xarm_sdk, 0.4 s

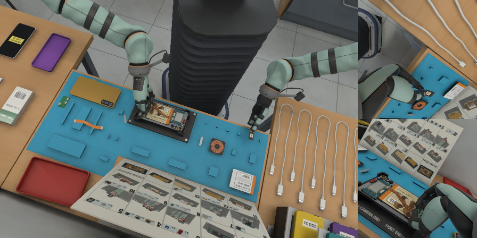R 336 -262 43, 16 31 -94, 92 -38 3, 1, tips 15 29 90, 16 50 92, 5 37 62. L 431 65 40, 86 -51 -6, 9 4 99, 0, tips 14 -35 104, 15 -44 105, 5 -38 52. Base. Camera 647 -244 724, -36 10 -93, 7 99 8
right.set_servo_cartesian([335.8, -262.3, 43.3, 178.1, -20.1, 68.0])
right.set_gripper_position(14)
right.move_thumb(14.9, 29.3, 89.9)
right.move_index(15.5, 49.7, 91.9)
right.move_middle(5.4, 36.7, 62.4)
left.set_servo_cartesian([430.8, 64.7, 40.3, 93.3, 4.8, 59.6])
left.set_gripper_position(0)
left.move_thumb(14.0, -34.8, 103.6)
left.move_index(14.8, -44.1, 105.0)
left.move_middle(5.5, -37.9, 52.3)
base.move(0.0, 0.0, 0.0)

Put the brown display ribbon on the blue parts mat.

right.set_servo_cartesian([336.2, -262.1, 34.9, 177.7, -20.1, 67.7])
right.set_gripper_position(16)
right.move_thumb(15.0, 29.1, 90.0)
right.move_index(15.7, 50.3, 91.3)
right.move_middle(5.4, 36.7, 62.5)
left.set_servo_cartesian([430.9, 64.8, 40.2, 93.3, 4.8, 59.6])
left.move_thumb(15.5, -42.8, 100.8)
left.move_index(16.0, -34.2, 101.0)
left.move_middle(5.5, -37.9, 52.2)
